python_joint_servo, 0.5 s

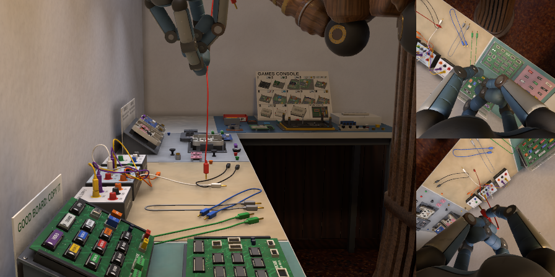R joints 46 118 -43 129 116 -104 91, 437 -87 526, 42 3 -91, 90 8 42, 0, tips 0 20 148, 15 0 176, 0 -24 107, -12 0 176. L joints 74 108 -79 104 132 -97 22, 542 365 366, -23 -29 -93, -95 25 15, 0, tips 0 -20 150, 20 0 179, 0 24 108, -20 0 179. Torso joints 302. Base. Camera 581 1174 383, -6 -98 -18, -100 6 0
right.servo_j([0.797, 2.062, -0.752, 2.250, 2.027, -1.808, 1.585])
right.gripper.move(0.000)
right.move_thumb(0.000, 0.020, 0.148)
right.move_index(0.015, 0.000, 0.176)
right.move_middle(0.000, -0.024, 0.107)
right.move_ring(-0.012, 0.000, 0.176)
left.servo_j([1.290, 1.888, -1.380, 1.817, 2.304, -1.694, 0.383])
left.gripper.move(0.000)
left.move_thumb(0.000, -0.020, 0.150)
left.move_index(0.020, 0.000, 0.179)
left.move_middle(0.000, 0.024, 0.108)
left.move_ring(-0.020, 0.000, 0.179)
torso.move(0.302)
base.move(0.000, 0.000, 0.000)

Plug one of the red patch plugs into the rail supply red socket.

right.move_thumb(0.000, 0.026, 0.141)
right.move_index(0.004, 0.000, 0.169)
right.move_middle(0.000, -0.026, 0.113)
right.move_ring(-0.001, 0.000, 0.169)
left.move_thumb(0.000, -0.026, 0.142)
left.move_middle(0.000, 0.026, 0.113)
left.move_ring(-0.020, 0.000, 0.178)
